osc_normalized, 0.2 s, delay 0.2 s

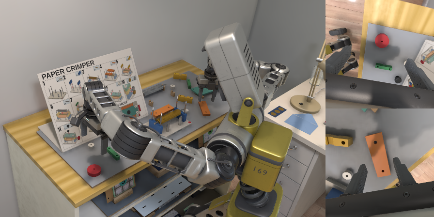R 293 -432 70, 0 0 -100, -84 -55 -1, 54. L 486 223 169, 0 0 -100, 93 -36 0, 110. Base. Camera -96 1053 1016, 31 -77 -56, -89 -44 10

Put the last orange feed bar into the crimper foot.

[0.001, 0.000, -0.103, 0.000, 0.000, 0.000, 0.03, 0.000, 0.000, 0.000, 0.000, 0.000, 0.000, -1.00, 0.000, 0.000, 0.000]
